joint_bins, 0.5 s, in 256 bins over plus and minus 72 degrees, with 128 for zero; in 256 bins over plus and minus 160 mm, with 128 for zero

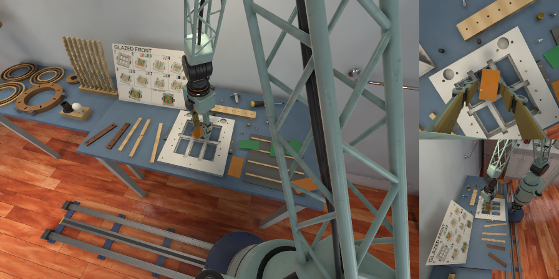R joints -37 40 119 0 21 74, 561 397 904, 0 0 -100, -60 -80 0, 69. Torso joints 163. Base. Camera 50 227 1581, 55 13 -82, 24 -97 0

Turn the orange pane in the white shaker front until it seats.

128 129 128 128 127 128 101 128 128 128 128
